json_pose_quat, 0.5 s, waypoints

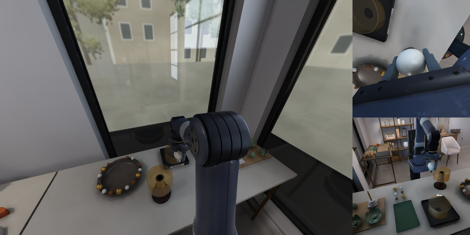R 472 -46 245, -1 -1 -100, -82 -57 1, 54. Base. Camera 27 124 775, 82 -28 -50, -33 -95 0
{"arm": {"position": [0.472, -0.046, 0.245], "rotation": [0.008, 0.887, -0.462, 0.001], "gripper": 0.054}, "base": [0.000, 0.000, 0.000]}

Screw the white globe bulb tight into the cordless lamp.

{"arm": {"position": [0.441, 0.060, 0.256], "rotation": [0.007, 0.991, -0.132, 0.000], "gripper": 0.048}}
